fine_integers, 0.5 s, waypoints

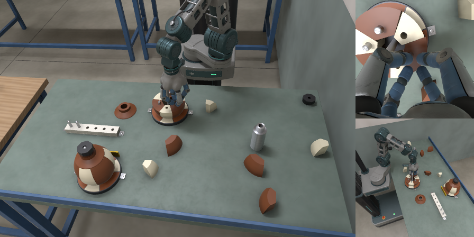R 427 -49 957, 1 1 -100, 86 50 2, 17, tips 0 -18 157, 18 0 157, 0 18 157, -18 0 157. Base. Camera 1253 166 1785, -65 -17 -74, -16 98 -9
42691,-4855,95745,15634,27214,283,1690,0,-1786,15676,1766,0,15692,0,1804,15720,-1767,0,15727,0,0,0

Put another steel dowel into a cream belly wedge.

51175,-9167,99198,18449,25399,303,2539,0,-2213,15697,2192,0,15694,0,2242,15721,-2179,0,15754,28,-1,-9
